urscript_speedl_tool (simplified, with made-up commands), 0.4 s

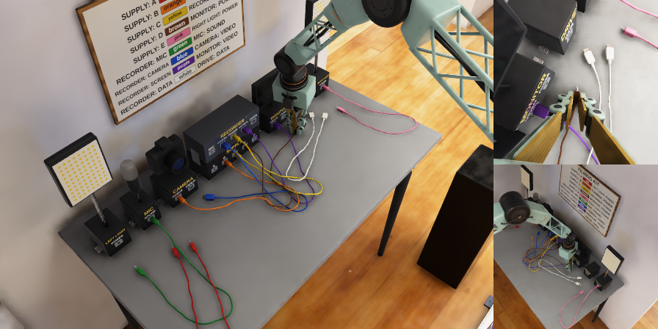R 127 1139 1214, 8 98 16, 89 0 -45, 12. Base. Camera 1168, -3 74 67, 100 4 0

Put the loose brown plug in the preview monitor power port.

speedl(in_tool([0.018, -0.005, -0.058, 0.07, 0.00, -0.33]), a=5)
rq_move(255)
set_base([0.000, 0.000, 0.000])
